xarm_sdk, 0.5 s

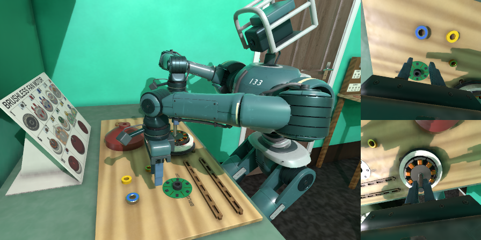R 385 -33 126, 0 0 -100, 0 -100 0, 14. L 510 207 71, 0 1 -100, 0 -100 -1, 42. Base. Camera 611 671 431, -31 -87 -38, -95 31 5
right.set_servo_cartesian([384.8, -32.6, 125.9, 179.8, 0.3, 0.0])
right.set_gripper_position(111)
left.set_servo_cartesian([510.1, 206.8, 70.6, -179.6, 0.1, 0.0])
left.set_gripper_position(322)
base.move(0.0, 0.0, 0.0)

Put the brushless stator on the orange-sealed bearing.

right.set_servo_cartesian([384.9, -32.5, 122.2, 179.8, 0.3, 0.1])
right.set_gripper_position(0)
left.set_servo_cartesian([509.9, 206.9, 70.9, -179.6, 0.0, 0.0])
base.move(-0.1, 0.0, 0.0)
